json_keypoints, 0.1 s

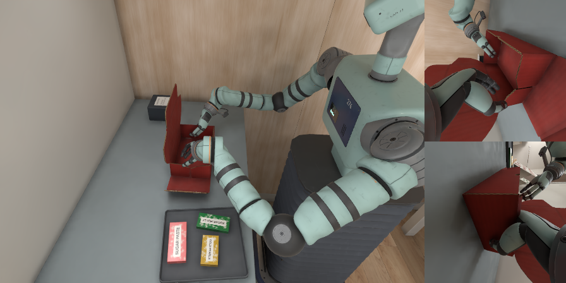R 559 -201 30, 65 -1 -76, 9 99 7, 4, tips 7 32 101, 18 47 103, 4 50 102. L 560 24 90, 60 2 -80, -7 100 -3, 28, tips 13 -20 104, 17 -60 105, 3 -60 104. Base. Camera 440 638 720, 3 -75 -66, -100 -6 2
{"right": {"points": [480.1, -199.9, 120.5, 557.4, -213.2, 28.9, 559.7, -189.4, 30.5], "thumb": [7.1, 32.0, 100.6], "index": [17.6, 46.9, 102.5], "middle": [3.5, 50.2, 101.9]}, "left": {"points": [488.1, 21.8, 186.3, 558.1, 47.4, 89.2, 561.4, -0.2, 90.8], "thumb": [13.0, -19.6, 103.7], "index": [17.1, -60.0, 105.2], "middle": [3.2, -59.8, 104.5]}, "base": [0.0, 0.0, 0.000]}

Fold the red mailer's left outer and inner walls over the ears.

{"right": {"points": [481.8, -200.5, 108.9, 559.8, -211.3, 17.7, 561.5, -191.4, 19.1], "thumb": [15.3, 49.8, 92.9], "index": [17.0, 35.8, 97.6], "middle": [3.6, 49.2, 101.6]}, "left": {"points": [503.1, 42.3, 213.7, 550.9, 72.4, 103.7, 566.6, 15.5, 111.0], "thumb": [13.0, -11.6, 104.7], "index": [18.1, -67.0, 105.2], "middle": [3.2, -67.8, 105.5]}, "base": [0.1, 0.0, 0.000]}
